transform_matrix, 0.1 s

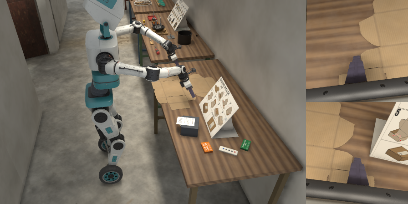R 663 -207 877, 44 0 -90, -1 -100 0, 0. L 666 204 875, 44 -1 -90, 0 -100 0, 0. Base. Camera 86 -1776 2039, 14 79 -60, 98 -18 -1
right matrix: 0.899 -0.007 0.438 0.663 -0.007 -1.000 -0.001 -0.207 0.438 -0.003 -0.899 0.877; gripper: 0.000
left matrix: 0.899 -0.005 0.438 0.666 -0.002 -1.000 -0.006 0.204 0.438 0.004 -0.899 0.875; gripper: 0.000
base: 0.000 0.000 0.000

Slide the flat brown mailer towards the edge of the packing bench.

right matrix: 0.898 -0.007 0.440 0.662 -0.007 -1.000 0.000 -0.205 0.440 -0.003 -0.898 0.874
left matrix: 0.899 -0.005 0.437 0.665 -0.002 -1.000 -0.006 0.204 0.437 0.005 -0.899 0.872
